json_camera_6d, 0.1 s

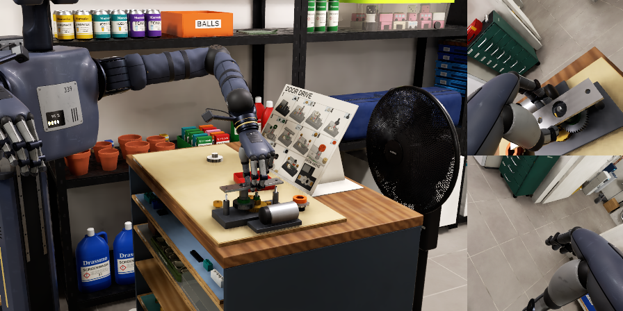R -374 8 953, 0 96 29, 82 17 -55, 96, tips 15 -12 123, 21 106 124, 4 106 125, -13 107 122, -28 104 102. L 47 72 1424, 0 96 28, -42 -26 87, 31, tips 14 -24 124, 24 -70 125, 6 -70 125, -10 -42 57, -22 -42 51. Base. Camera 590, 0 -96 -29
{"right": {"position": [-0.374, 0.008, 0.953], "rotation": [0.575, -0.235, 0.784, 0.818, 0.169, -0.550], "gripper": 0.096, "thumb": [0.015, -0.012, 0.123], "index": [0.021, 0.106, 0.124], "middle": [0.004, 0.106, 0.125], "ring": [-0.013, 0.107, 0.122], "little": [-0.028, 0.104, 0.102]}, "left": {"position": [0.047, 0.072, 1.424], "rotation": [-0.906, 0.122, -0.405, -0.423, -0.257, 0.869], "gripper": 0.031, "thumb": [0.014, -0.024, 0.124], "index": [0.024, -0.070, 0.125], "middle": [0.006, -0.070, 0.125], "ring": [-0.010, -0.042, 0.057], "little": [-0.022, -0.042, 0.051]}, "base": [0.000, 0.000, 0.000]}

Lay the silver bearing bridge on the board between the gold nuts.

{"right": {"position": [-0.374, 0.008, 0.953], "rotation": [0.575, -0.235, 0.783, 0.818, 0.169, -0.550], "gripper": 0.096, "thumb": [0.015, -0.012, 0.123], "index": [0.021, 0.106, 0.124], "middle": [0.004, 0.106, 0.125], "ring": [-0.013, 0.107, 0.122], "little": [-0.028, 0.104, 0.102]}, "left": {"position": [0.047, 0.054, 1.419], "rotation": [-0.906, 0.121, -0.405, -0.423, -0.259, 0.869], "gripper": 0.016, "thumb": [0.016, -0.041, 0.120], "index": [0.023, -0.060, 0.123], "middle": [0.006, -0.062, 0.122], "ring": [-0.011, -0.042, 0.057], "little": [-0.021, -0.041, 0.052]}, "base": [0.000, 0.000, 0.000]}
